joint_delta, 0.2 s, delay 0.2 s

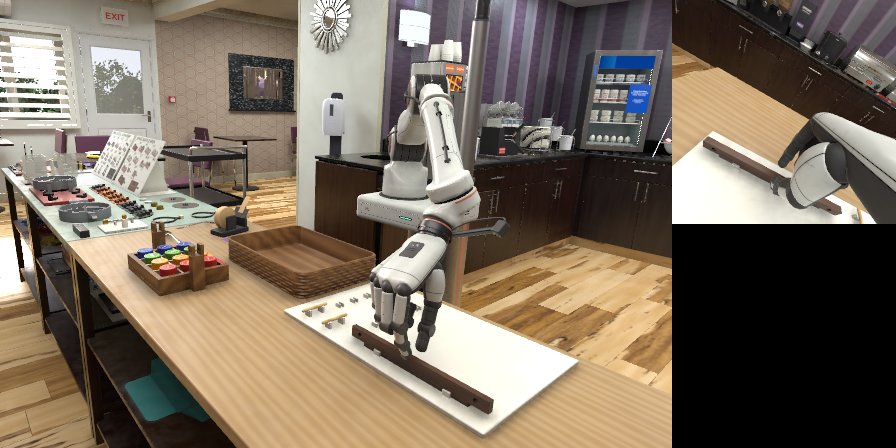R joints -44 59 64 -58 40 77, 702 525 845, 5 13 -99, 99 -10 4, 7, tips 21 46 176, 22 87 178, 9 62 106, -14 57 94, -31 55 84. Torso joints 545. Base. Camera 1314 938 1248, -68 -69 -25, -72 70 3

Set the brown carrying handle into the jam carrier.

R499523493482492530495t500503500i501497500m499500499r500500500l500500500 B500500500
